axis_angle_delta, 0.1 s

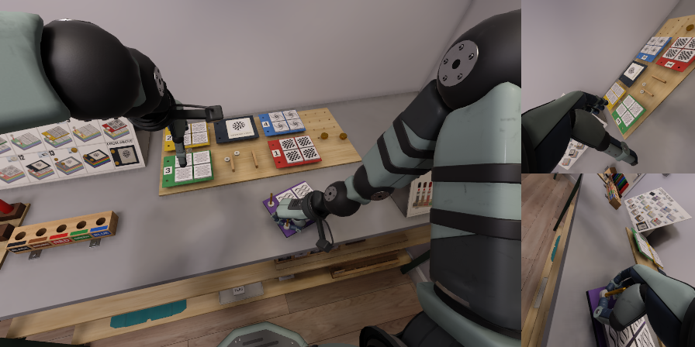R 387 -142 811, -1 0 -100, 60 80 -1, 6, tips 14 26 90, 15 51 92, 6 37 55, -8 32 49. L 476 60 1069, 0 0 -100, -100 0 0, 81, tips 13 10 103, 18 -89 104, 3 -89 105, -11 -90 102. Base. Camera 129 -17 1373, 62 -13 -77, -21 -98 0

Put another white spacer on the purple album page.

right position: 0.0 0.0 -0.4; rotation: -0.18 -0.98 0.00 0.4; gripper: 0.3; thumb: 0.0 0.1 -0.1; index: 0.0 -0.2 -0.1; middle: 0.0 0.0 0.1; ring: 0.0 0.1 0.0
left position: 0.0 0.0 0.0; rotation: -0.48 -0.88 0.01 0.1
